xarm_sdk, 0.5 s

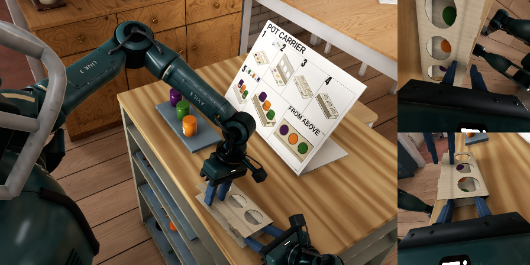R 502 70 16, -28 84 -47, 95 32 0, 46. L 431 173 58, -27 -10 -96, -91 -31 28, 32. Camera 226 -325 769, 23 70 -68, 95 -30 0
right.set_servo_cartesian([502.5, 70.3, 15.8, 179.8, -62.0, 109.1])
right.set_gripper_position(358)
left.set_servo_cartesian([431.4, 173.1, 57.6, 163.5, -0.2, -71.2])
left.set_gripper_position(248)

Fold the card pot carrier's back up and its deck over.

right.set_servo_cartesian([500.8, 67.8, -0.8, 180.8, -60.0, 108.1])
left.set_servo_cartesian([463.2, 155.3, 54.0, 163.2, -0.1, -71.2])
left.set_gripper_position(251)
